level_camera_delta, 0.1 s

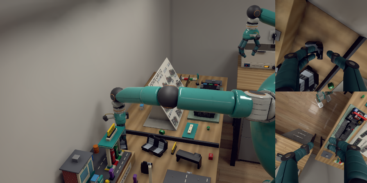R 603 558 1496, 1 100 1, -98 1 -18, 40, tips 0 -29 145, 12 28 147, -12 28 147. L -127 826 1133, -1 100 0, -12 0 99, 30, tips 0 24 145, 12 -23 147, -12 -23 147. Base. Camera 1688, -3 46 89, 100 6 0

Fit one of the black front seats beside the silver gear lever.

R500500500500500500499t500500500i500500500m500500500 L500505500500500500501t500500500i500500500m500500500
